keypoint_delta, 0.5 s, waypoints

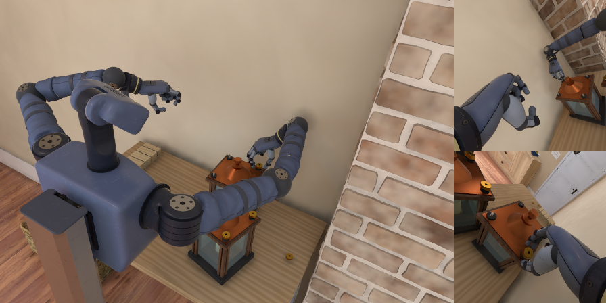R 192 921 1131, -5 100 1, -99 -5 16, 33, tips 15 23 125, 24 71 126, 7 71 125, -10 41 65, -22 39 59. L -152 712 1167, 46 88 11, -85 47 -22, 18, tips 17 -24 106, 17 -70 108, 6 -44 74, -10 -40 66, -21 -39 60. Base. Camera 1994, 4 61 79, 100 -7 0

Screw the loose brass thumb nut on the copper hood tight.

R500500500491499502512501499t500506500i500494500m500495500r500500500l500500499 L500500500504498501496502500t500501500i500500500m500500500r500500500l501500499
